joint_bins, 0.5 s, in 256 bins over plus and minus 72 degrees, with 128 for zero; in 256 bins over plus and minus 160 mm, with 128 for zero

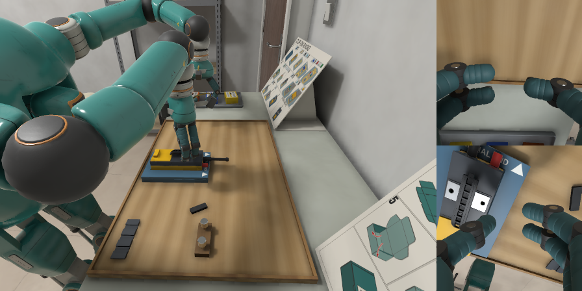R joints 94 39 -59 102 85 -101 145, 449 -34 108, 0 0 -100, 45 -89 0, 25, tips 0 -22 146, 12 21 146, -12 21 147. L joints 107 80 -86 112 -80 80 -126, 461 258 115, 0 0 -100, -100 0 0, 25, tips 0 21 129, 12 -20 131, -12 -20 130. Torso joints 437. Base. Camera 553 -517 430, -4 84 -54, 100 4 -2

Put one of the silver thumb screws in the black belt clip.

118 157 133 132 131 131 16 50 128 128 128 128 128 128 128 128 128 128 128 128 128 128 128 128 51 128 128 128 128 128 128 128 128 128 128 128 128 128
